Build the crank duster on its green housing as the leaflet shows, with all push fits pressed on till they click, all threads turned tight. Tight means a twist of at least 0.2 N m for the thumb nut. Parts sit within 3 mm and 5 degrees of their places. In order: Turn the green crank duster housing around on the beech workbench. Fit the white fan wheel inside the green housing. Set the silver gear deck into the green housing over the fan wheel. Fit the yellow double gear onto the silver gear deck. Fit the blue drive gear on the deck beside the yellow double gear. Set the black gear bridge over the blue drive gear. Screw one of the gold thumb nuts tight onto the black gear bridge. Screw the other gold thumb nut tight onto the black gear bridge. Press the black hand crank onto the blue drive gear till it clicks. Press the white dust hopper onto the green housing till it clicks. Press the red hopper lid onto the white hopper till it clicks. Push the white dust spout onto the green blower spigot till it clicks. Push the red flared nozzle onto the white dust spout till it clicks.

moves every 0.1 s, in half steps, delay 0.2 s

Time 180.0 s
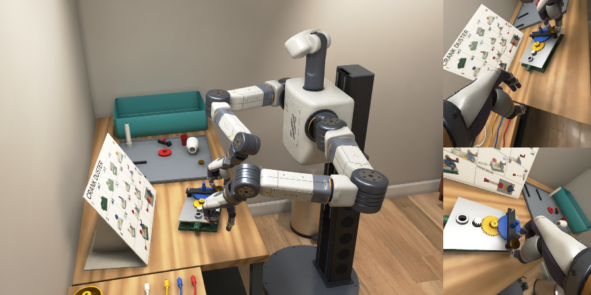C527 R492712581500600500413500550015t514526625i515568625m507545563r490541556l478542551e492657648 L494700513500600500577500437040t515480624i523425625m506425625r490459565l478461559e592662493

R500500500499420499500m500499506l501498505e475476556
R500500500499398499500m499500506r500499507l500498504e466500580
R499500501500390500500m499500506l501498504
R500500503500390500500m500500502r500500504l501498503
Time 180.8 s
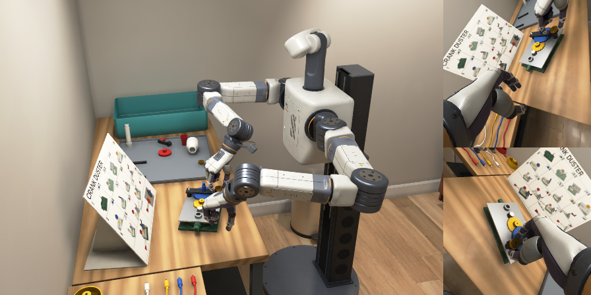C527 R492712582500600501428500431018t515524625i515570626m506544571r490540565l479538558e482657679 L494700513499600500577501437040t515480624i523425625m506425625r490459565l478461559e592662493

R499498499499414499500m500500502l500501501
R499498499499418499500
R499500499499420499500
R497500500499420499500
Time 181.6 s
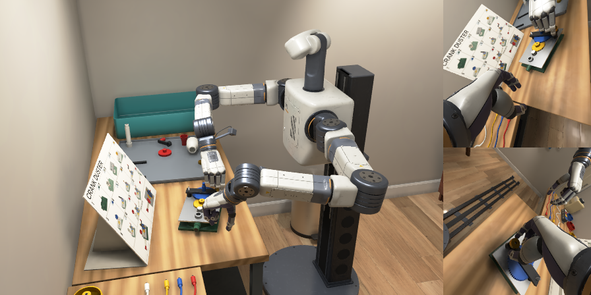C527 R492712582501600500545500411018t515524625i515570626m506543574r490540566l478539559e482668681 L494700513500600500577500437040t515480624i523425625m506425625r490459565l478461559e592662493

R501500499499438501500
R500500500499470501500t500506500i500494500
R499500501500488500500t500501500i500494500
R500500500t500504499i500495499
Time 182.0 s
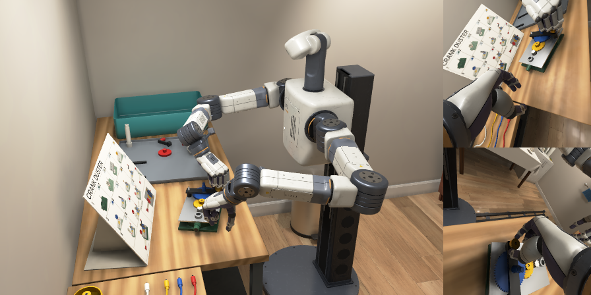C527 R492712581500600500585500447012t515527625i515566626m506543574r490540566l478539559e484671670 L494701513500600500577501437040t515480624i523425625m506425625r490459565l478461559e592662493

R500500500t500509497i501491497m500500497r500501498l501500498
Rt501515496i502487496r500500497
R499500501500504500500m500500497l501500497
R500500500500510500500i502487496m500500497r500500497
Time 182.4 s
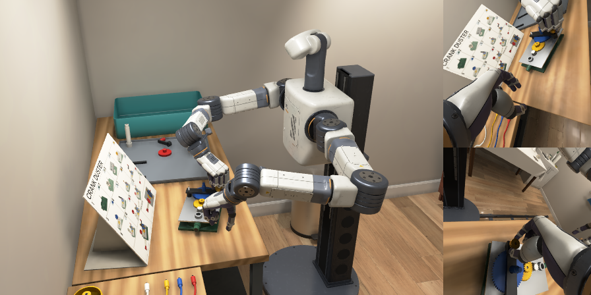C527 R492712581500600500587500450010t515528625i515565626m506544573r490540565l479539558e484671669 L494700513499600500577501437040t515480624i523425625m506425625r490459565l478461559e592662493

R500500500500520500500m500500497r500500497l500500498
R500500500500532500500m500500497r500500497l500500498
R500500500500554500500e490488548
R500500500500580500500m500500497r500501497l500501498
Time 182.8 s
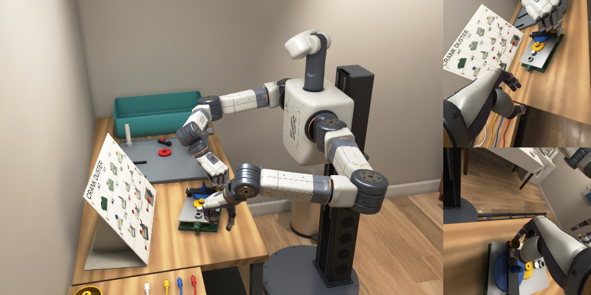C527 R492712581500600500581500441010t515529625i515564625m507544569r490540561l479539556e483672673 L494700513499600500577501437040t515480624i523425625m506425625r490459565l478461559e592662493

R499500501500594500500e490454567
R499498501500592500500m500500497r500501497l500501498
R500500500499584501500
R500500500499580501500m500501497r500501498l500501498e499466516
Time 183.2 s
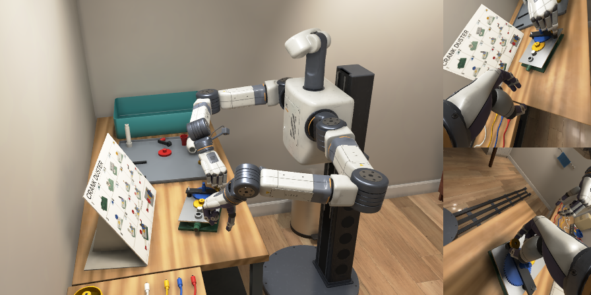C527 R492712582500600500535500406010t515529624i515565625m507544566r490541558l479540553e482663685 L494700513500600500577501437040t515480624i523425625m506425625r490459565l478461559e592661493

R501500501500580500500e499508501
R500500500500582500500e501548487 Le500504500
R500500500500592500500r499502499e503544465
R500500500500600500500
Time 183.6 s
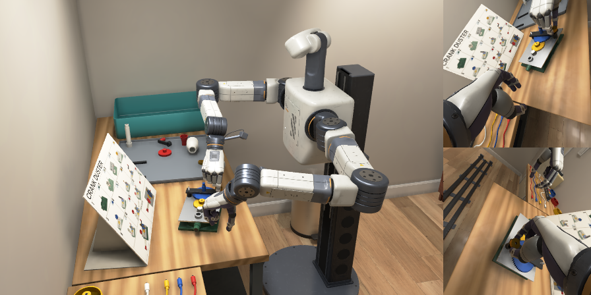C527 R492712582500600500477500403010t514530624i515565625m507545563r490542556l478541551e482664686 L495700513499600500577501437040t515480624i523425625m506425625r490459565l478461559e592662493

R499500499500606500500
R500500500500612500500
R501500499500612500500e522480400
R501500499503612500500e529462396
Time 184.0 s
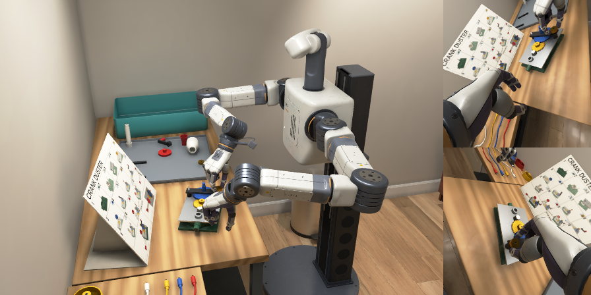C527 R492712582500600499418500443010t515529625i515565625m507545563r490543556l478542551e483667672 L494700513500600500577500437040t515480624i523425625m506425625r490459565l478461559e592662493

R500500500503612500500e535456401 Le499500499
R500500500503610500500t503512497i502488497e539458411
R500498500503586500500t501505499i501495499e534470431
R500498500503552500500t500499500i500501500
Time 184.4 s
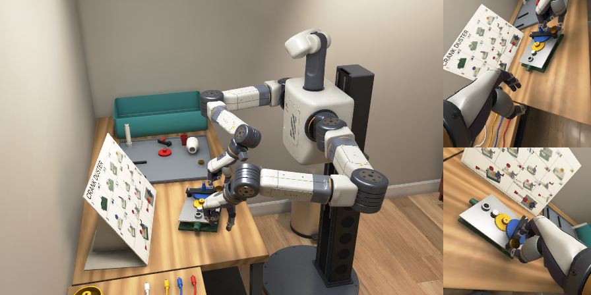C527 R492712582500600499402500522010t514529624i515565625m507545563r490543556l478542551e490659652 L495700513500600500577500437040t515480624i523425625m506425625r490459565l478461559e592662493

Rt500497500i500503500
R500500500501498499500t500496500i500504500
R500500500500478500500i500504500
R500500500500462500500t501497500i500502500m500499502r500499502l500499501
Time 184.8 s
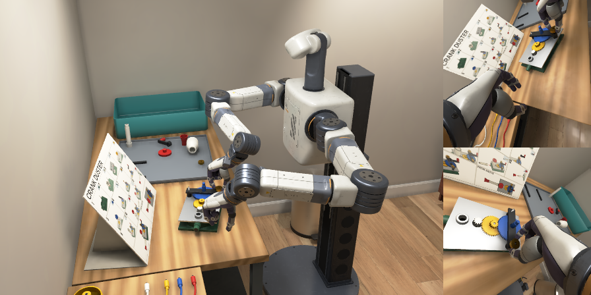C527 R492712582500600500414500552014t514527625i515567625m507545563r490543556l478542551e492658648 L494700513500600500577500437040t515480624i523425625m506425625r490459565l478461559e592662493

R500502500500436500500m500499506r500498504l500499504
R500502500500410500500t501499500m500498507r501497505l500499503
R500500503500394500500m500499507r500499506l501499505e465502588
R500498503499390499500m500500506
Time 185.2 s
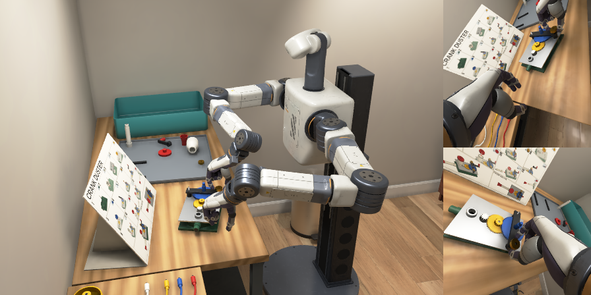C527 R492713581499600500401499517018t515523625i515570626m507543567r490541558l478541553e488655657 L495700513499600500577501437040t515480624i523425625m506425625r490459565l478461559e592662493

R500500500500388497500r500500504l500500503
R500500500500388500500l500500502
R500500500499396499500r500500502e487506584
R500500500499404499500
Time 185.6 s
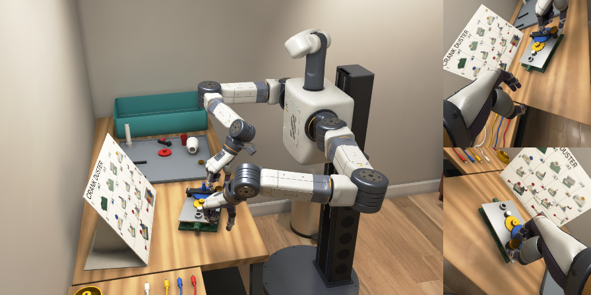C527 R492712582500600501420500440018t515523625i515570626m507543573r490540564l478540558e482657677 L494700513499600500577501437040t515480624i523425625m506425625r490459565l478461559e592662493

R499498499499410499500r500500501l501500501
R499500499499414499500
R499500499499420499500
R499500499499420499500l500499501
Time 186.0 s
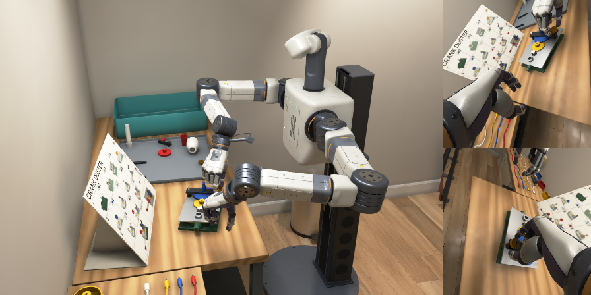C527 R492712582499600501478500402018t515523625i515570626m507543574r490540566l479540559e482659687 L494700513499600500577501437040t515480624i523425625m506425625r490459565l478461559e592662493

R499500499499420499500
R500500500500416500500
R500500500500408500500
R500500500500398500500t500505500i500496500
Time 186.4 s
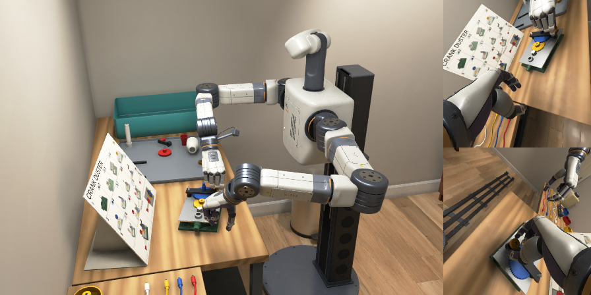C527 R492712582500600500536500407018t515523625i515570626m507543574r490540566l479539560e482667683 L494700513499600500577500437040t515480624i523425625m506425625r490459565l478461559e592662493

R501500499500418500500t500506500i500495500
R501500499500452500500t500506500i500494500
Rt500503500i500494500
R499500501500504500500t500502499i500498499
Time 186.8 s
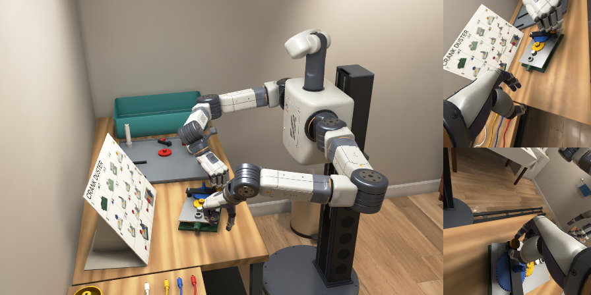C527 R492712581500600500584499445012t515527625i515566626m507543574r490540566l479539560e484671671 L494700513500600500577500437040t515480624i523425625m506425625r490459565l478461559e592662493

R500500500500524500500t500507498i501493498m499500499r500500499l500500499
R500502500501540501500t501512496i502488496m500500497r500500497l501500497
R499502501501564501500t501514496i502487496e489486556
R499500501500590500500m500500497r500500497l501501497e487462570
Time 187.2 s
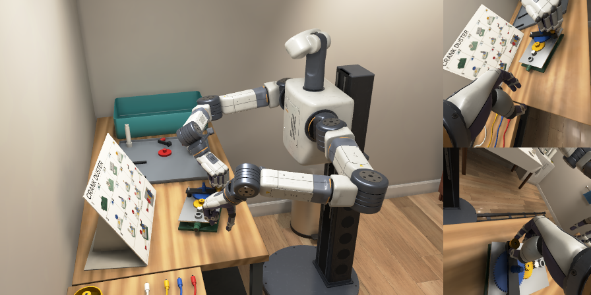C527 R492712581501600500579500439011t515528624i515565625m506543573r490540565l479539559e483671674 L494700513499600500577501437040t515480624i523425625m506425625r490459565l478461559e592662493

R499498501499596501500m500500497r500500497l501500497
R499500501499588501500m500500497
R500500500497582500500t503512497m500500497r500500497l500500498
R500500500499580499500e499478513
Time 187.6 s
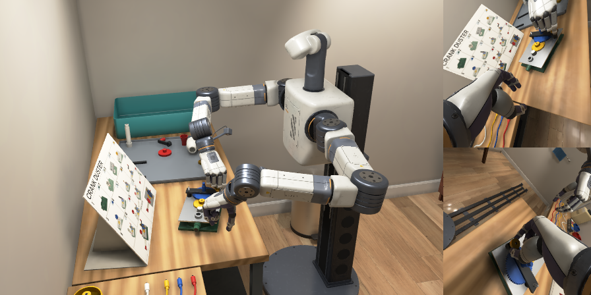C527 R492712582500600501529501404009t514529624i515565625m507543569r490540561l479539556e482663686 L495700513499600500577501437040t515480624i523425625m506425625r490459565l478461559e592663493

R500500500500580500500m500500497r500501497l500500498e498518496
R500500500500586500500
R500500500500594500500m500500497l500501498
R500498500501602501500t503512497m500501498r499501498
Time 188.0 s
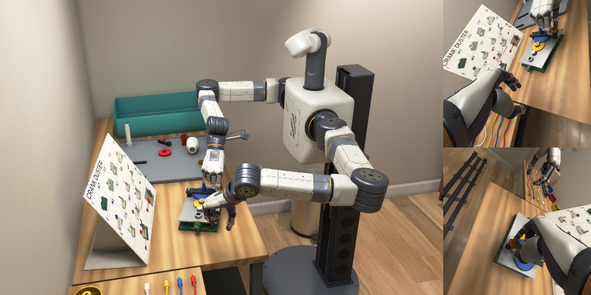C527 R492713582500600500470500404009t514529624i515565625m507543566r491540558l479539553e482662686 L495701513500600500577500437040t515480624i523425625m506425625r490459565l478461559e592663493

R500498500500608500500
R500500500500612500500
R500500500500612500500m500501499r500502499l500501499
R501500499503612500500e532492398
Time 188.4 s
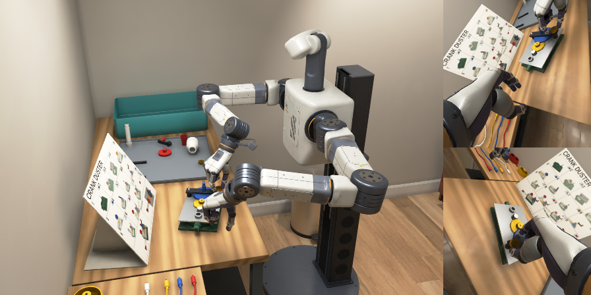C527 R492712582500600499413500451010t515529624i515564625m507544564r490541557l479540552e484662670 L494700513499600500577501437040t515480624i523425625m506425625r490459565l478461559e592662493

R501500499503612500500e538470404 Le501492501
R500500500503602500500t502509498i501491498e538462418
R500500500501572501500t501503499i500498499r500499500
R500500500500538500500t500499500i500501500e516492471
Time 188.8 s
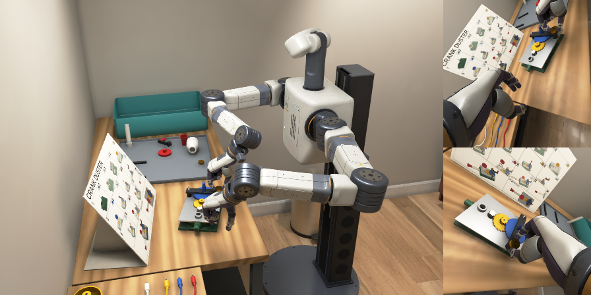C527 R492713582500600500404500529010t515529624i515564625m507545563r490543556l478541551e491658651 L495700513500600500577500437040t515480624i523425625m506425625r490459565l478461559e592661493

R500500500501510499500t500497500i500503500
R500498500501490499500t500496500i500503500
R500500500500472500500t501498500i500503500
R500502500500452500500t501498500m500499504r500499502l500499501
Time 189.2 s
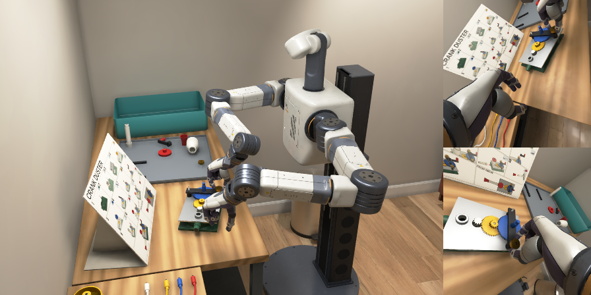C527 R492712582500600500414500551014t514526624i515567625m507545563r490542556l478541551e492657648 L494700513499600500577501437040t515480624i523425625m506425625r490459565l478461559e592662493

R500500500500424500500m500498507r500499506l501498505
R500500500499402499500t500499500i500501500m500498507r500499506l500499504e466498578
R500500503499392499500m500500506l500499503
R500500503500390500500m500500505r500500502l500500502
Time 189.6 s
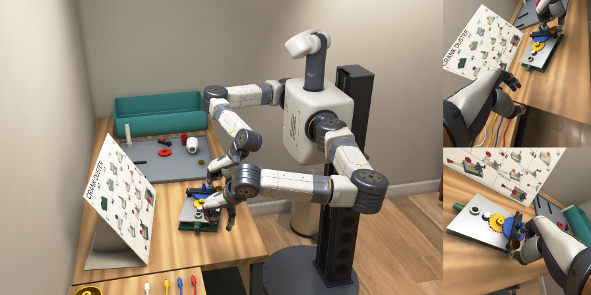C527 R492712581499600500400499509017t515524624i515569625m507543568r490541560l478540554e487655659 L494700513499600500577501437040t515480624i523425625m506425625r490459565l478461559e592662493

R499500501500390500500m500500502r500500502
R500500500499390499500m499500502r500500502l501500502
R500500500499396499500r500500502
R500500500499404499500r500500502l500500502
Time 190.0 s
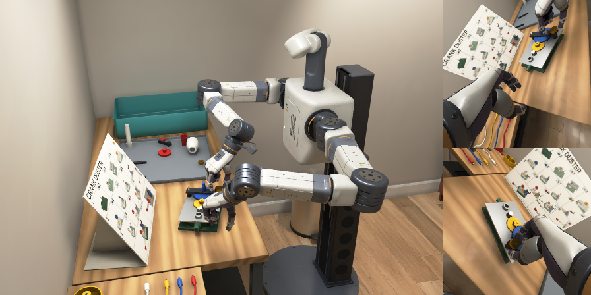C527 R492712582500600501425500434017t515524624i515570625m507543573r490541563l478539557e482656679 L495700513499600500577501437040t515480624i523425625m506425625r490459565l478461559e592662493

R499498499499412499500l500500502
R497498497499418499500
R499500499499422499500r500499501
R499500499499420499500
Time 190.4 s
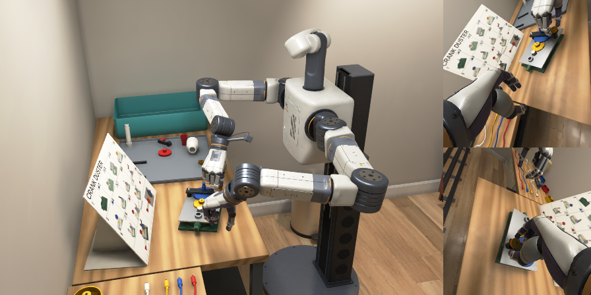C527 R492712582499600501484500401017t515524624i515570625m506543574r490541565l478539559e482659687 L494700513499600500577501437040t515480624i523425625m506425625r490459565l478461559e592662493

R500500500499418499500
R500502500500414500500
R500502500500404500500
R501500499500404500500t500505500i500496500
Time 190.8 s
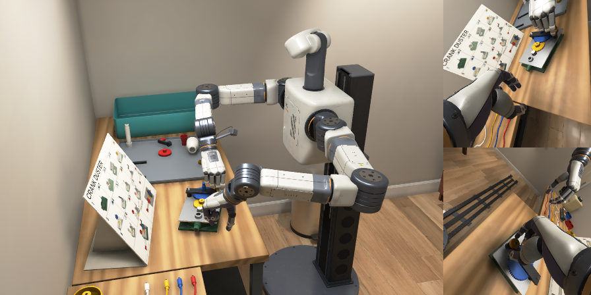C527 R492712582500600500542500409017t515524624i515570625m506543574r490540566l478539559e482668682 L494700513500600500577500437040t515480624i523425625m506425625r490459565l478461559e592662493

R501500499500432500500
R500500500500464500500i500496500
R499500501500486500500t500499500i500496500
Ri500496500
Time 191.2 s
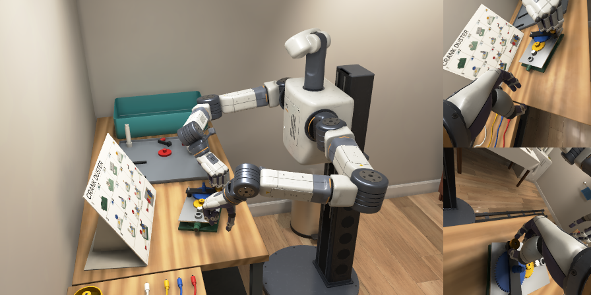C527 R492712581501600500584499446012t515527624i516567625m506543574r490540566l478539559e484671670 L494700513500600500577501437040t515480624i523425625m506425625r490459565l478461559e592662493

Rt500501500i500499500
Rt500507499i500495499m500500499r500500499l500500499
Rt501512497i501490497m501500497r500500497l501500497
Rt501513496i502488496
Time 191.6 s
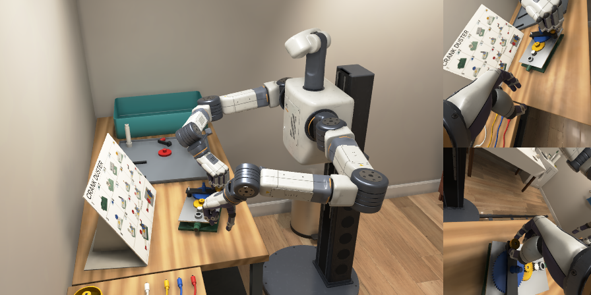C527 R492712581501600500586499449012t515527624i516566626m506543574r490540566l478539559e484671670 L494700513499600500577501437040t515480624i523425625m506425625r490459565l478461559e592662493

R500500500500506500500t501512497m500500497r500500497
R500500500500516500500t501512497i502487496m500500497r500500497l501500498
R500500500500530500500m500500497r500500497l500500498
R500500500500548500500m500500497r500500497l500500498e490490546
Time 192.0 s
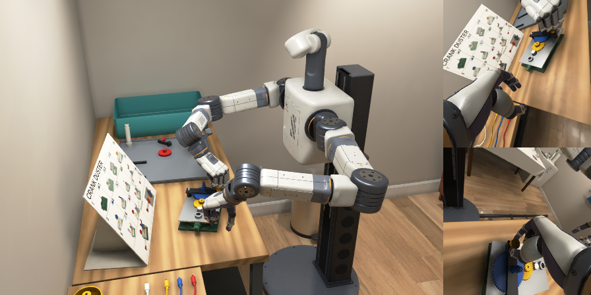C527 R492712581501600500585499447009t515529624i516564625m506543570r490540563l479539556e484671671 L494700513500600500577501437040t515480624i523425625m506425625r490459565l478461559e592662493

R500500500500576503500m500500497r500500497l500500498
R500500500500594503500e488456568
R499498501499590499500t502513497i501488497m500500497r500501498l500501498
R499498501499582499500
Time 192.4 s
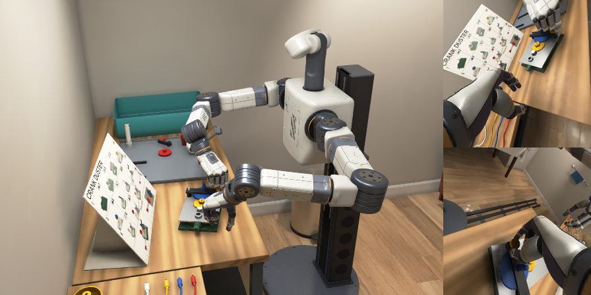C527 R492712581499600501554501416009t515529624i516564625m507543566r491540559l479539554e482666683 L494700513499600500577501437040t515480624i523425625m506425625r490459565l478461559e592662493

R500500500499578499500
R500500500500580500500t502512497i501487496m500501499r499501499l500501499e500490503
R500500500500582500500e498528490
R499500499500588500500
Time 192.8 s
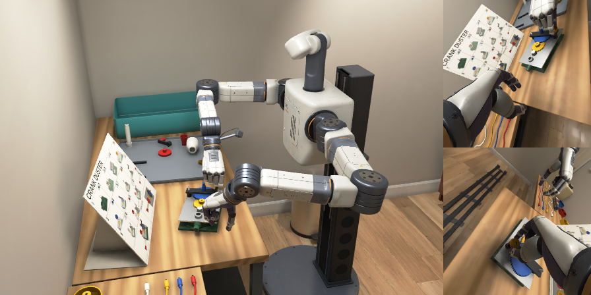C527 R492712582500600500496500400009t515530624i516565625m507543564r491540558l479540552e482659687 L494700513499600500577501437040t515480624i523425625m506425625r490459565l478461559e592663493

R499500499500598500500m500501499r500501499l500501499
R500500500500606500500
R500500500500610500500
R499500499500610500500r500502499e519500406
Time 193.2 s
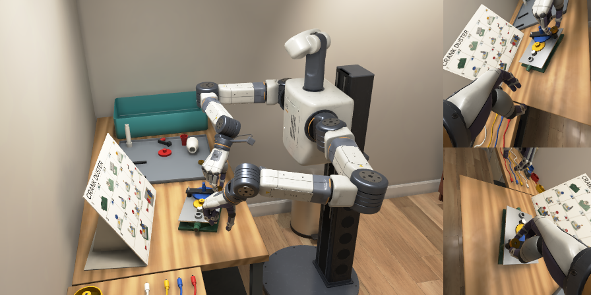C527 R492712582500600500434500425010t515530624i515565625m507545563r490542557l478542551e482661678 L494700513500600500577500437040t515480624i523425625m506425625r490459565l478461559e592662493

R499500499501612501500
R500500500501612501500e535486401 Le499498499
R500500500500610500500e538476409
R500500500501594501500t501507498i501493498e536476427
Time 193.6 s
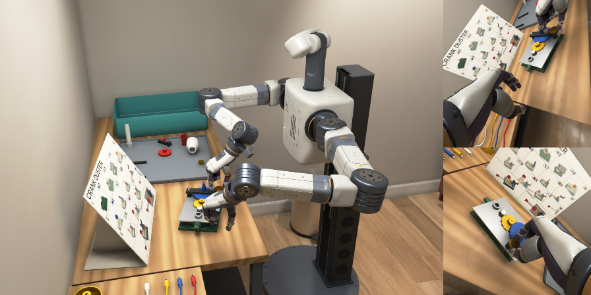C527 R492713582500600500400500496010t515529624i515564625m507545562r490543556l478542551e487661658 L495700513500600500577500437040t515480624i523425625m506425625r490459565l478461559e592662493

R500500500503562500500t500501500i500499500
R500500500500528500500t500498500i500502500
R500500500500502500500t501496500i500504500
R501500501500484500500t501496500i500504500
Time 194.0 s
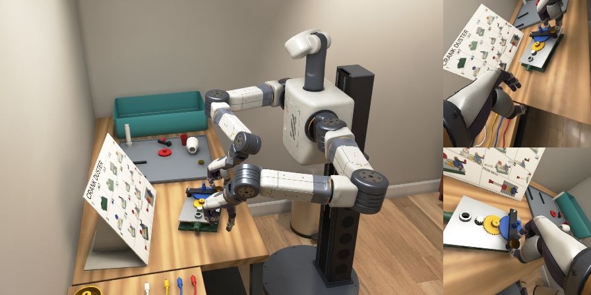C527 R492712581500600500414499551012t514528625i515565625m507545562r490543556l478542551e492659647 L495700513499600500577501437040t515480624i523425625m506425625r490459565l478461559e592662493

R500500500500468500500e489486520
R500500500500444500500t500498500i500501500m500499505r500500503l500498504
R499500501500416500500m500499506r500498506l500499503e473474562
R499500501500398497500m500500506r500497507l501498506e465496585
